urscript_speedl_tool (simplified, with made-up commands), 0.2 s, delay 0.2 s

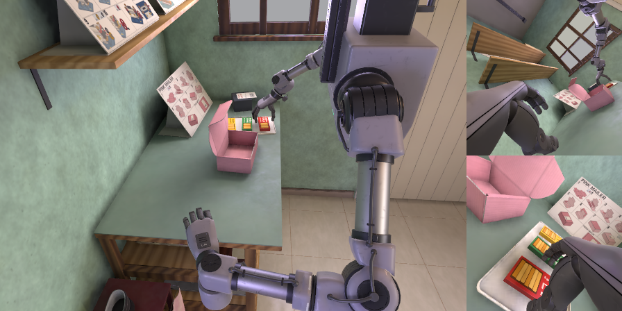R 139 807 1461, 0 100 -1, -100 0 -2, 75, tips 15 2 124, 25 92 125, 5 91 125, -15 92 122, -37 92 108. L -107 682 602, -21 61 76, 16 79 -59, 51, tips 15 -14 125, 24 -80 125, 5 -80 125, -14 -81 122, -35 -81 109. Base. Camera 1653, -2 58 81, 100 4 0

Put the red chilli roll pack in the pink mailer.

right: speedl(in_tool([-0.002, 0.002, 0.023, 0.00, 0.00, 0.00]), a=5)
right: rq_move(55)
right: set_thumb([0.000, 0.000, 0.000])
right: set_index([0.000, 0.000, 0.000])
right: set_middle([0.000, 0.000, 0.000])
right: set_ring([0.000, 0.000, 0.000])
right: set_little([0.000, 0.000, 0.000])
left: speedl(in_tool([0.000, 0.000, 0.000, 0.00, 0.00, 0.00]), a=5)
left: rq_move(119)
left: set_thumb([0.000, 0.000, 0.000])
left: set_index([0.000, 0.000, 0.000])
left: set_middle([0.000, 0.000, 0.000])
left: set_ring([0.000, 0.000, 0.000])
left: set_little([0.000, 0.000, 0.000])
set_base([0.000, 0.000, 0.00])
